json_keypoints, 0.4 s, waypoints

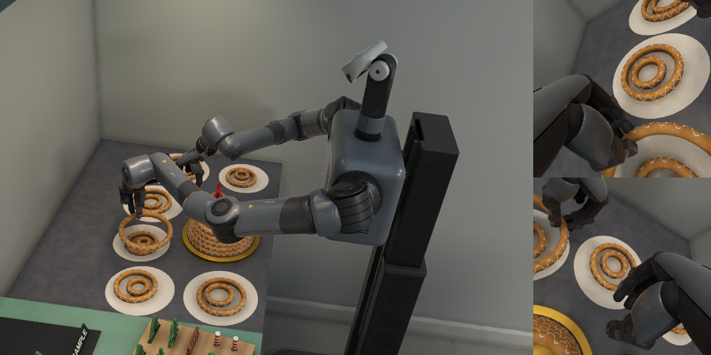R 514 -206 117, -17 6 -98, 93 -33 -18, 25, tips 17 26 123, 25 67 125, 6 67 124, -13 41 66. L 658 -103 66, -6 10 -99, -50 86 12, 7, tips 18 -29 123, 24 -53 123, 6 -51 124, -13 -41 58. Base. Camera 267 1317 1233, 1 -82 -57, -99 -9 11
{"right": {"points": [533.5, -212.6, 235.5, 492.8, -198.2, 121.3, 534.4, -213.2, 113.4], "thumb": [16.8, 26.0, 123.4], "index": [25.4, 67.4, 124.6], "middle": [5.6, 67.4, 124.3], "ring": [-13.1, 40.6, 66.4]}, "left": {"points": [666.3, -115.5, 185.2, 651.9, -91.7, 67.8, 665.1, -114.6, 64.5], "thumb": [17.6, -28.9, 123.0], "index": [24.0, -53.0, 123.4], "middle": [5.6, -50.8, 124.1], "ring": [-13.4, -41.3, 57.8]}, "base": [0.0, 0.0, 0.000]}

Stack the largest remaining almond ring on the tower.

{"right": {"points": [576.0, -297.4, 222.7, 539.4, -284.7, 106.9, 581.2, -299.7, 100.8], "thumb": [17.2, 26.0, 123.4], "index": [25.3, 66.8, 124.6], "middle": [5.6, 67.5, 124.3], "ring": [-13.3, 40.6, 66.5]}, "left": {"points": [626.7, -132.1, 238.4, 614.7, -107.7, 121.1, 623.5, -125.5, 118.2], "thumb": [19.8, -55.5, 113.2], "index": [23.1, -42.8, 118.9], "middle": [5.6, -36.8, 115.6], "ring": [-13.3, -41.5, 57.3]}}
